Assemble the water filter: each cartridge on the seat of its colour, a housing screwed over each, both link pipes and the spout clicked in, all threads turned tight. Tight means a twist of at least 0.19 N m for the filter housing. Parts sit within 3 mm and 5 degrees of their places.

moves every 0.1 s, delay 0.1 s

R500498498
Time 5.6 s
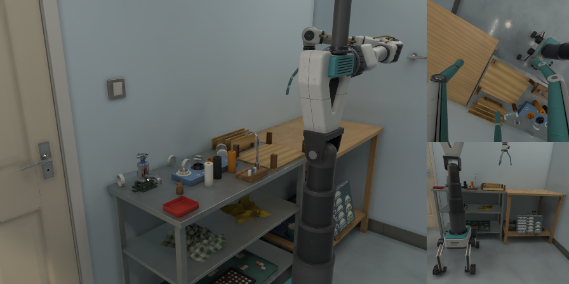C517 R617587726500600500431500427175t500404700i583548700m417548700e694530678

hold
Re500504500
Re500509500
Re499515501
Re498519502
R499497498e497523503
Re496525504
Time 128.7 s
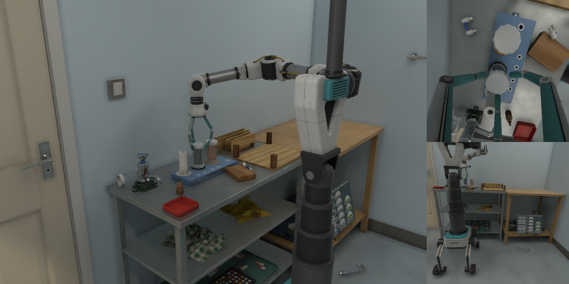C517 R479637668499600501567501426063t500462699i533519699m467519699e566549684

R500499498500427499500t500499500
R500498498501427500500
R500498498501427500500
R500499499501428500500
R500499499500428499500
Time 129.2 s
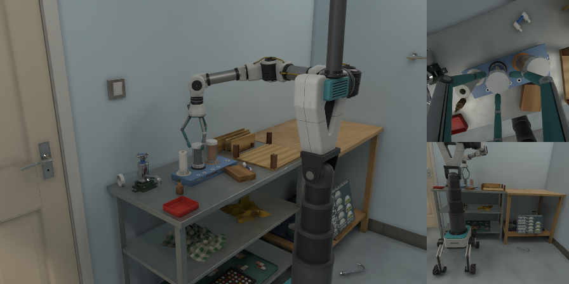C517 R479637668499600501598500520064t500461699i533519699m467519699e567551684

R500499499500428499500
R500499498500428499500
R500499499501428500500
R500499499501428500500
R500499499500427500500
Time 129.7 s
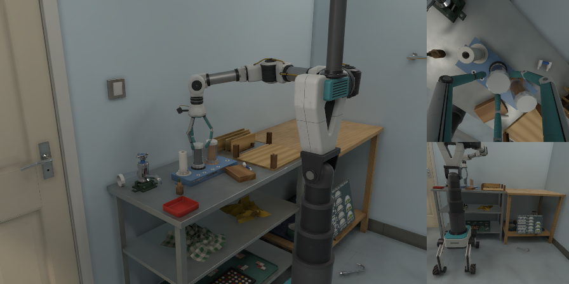C517 R479637668500600501534499594064t500461699i533519699m467519699e567553684

R500499498500427499500e499501499
R501499498500428499500
R500499498501428499500
R500499498501428500500
R500499499500428500500
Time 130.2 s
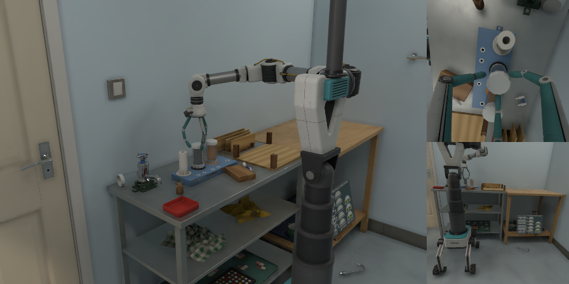C517 R479637668500600501437499577064t500461699i533519699m467519699e567553684

R501499499500431499500
R501499499500450499500
hold
hold
hold
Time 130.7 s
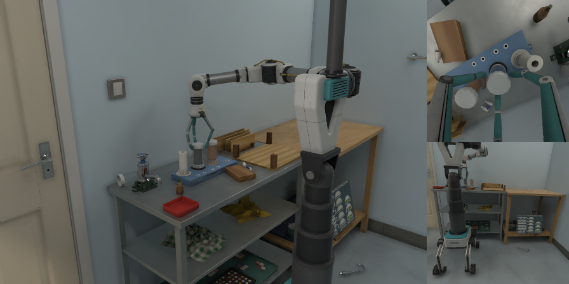C517 R479637668500600500401500515064t500461699i533519699m467519699e567554684

hold
hold
R500499498501502500500t500504500i496498500m504498500
R500499498501503500500
R500499498500504500500t500504500m504498500
R500498498500508500500t500501500i498499500
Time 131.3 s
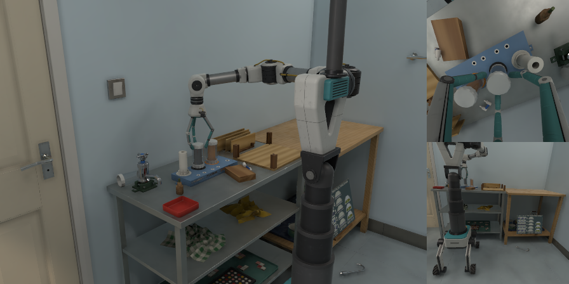C517 R479637668500600501401500516057t500465699i530517699m469518700e567554684

R500499499500526501500t500505499i493496499m509495498
R500499499500547501500t500510498i487492497m515491496
R500499499500562501500t500512497i484492496m517489495
R501499499500569500500i483493496
R501499498500571500500t500509498e500496499
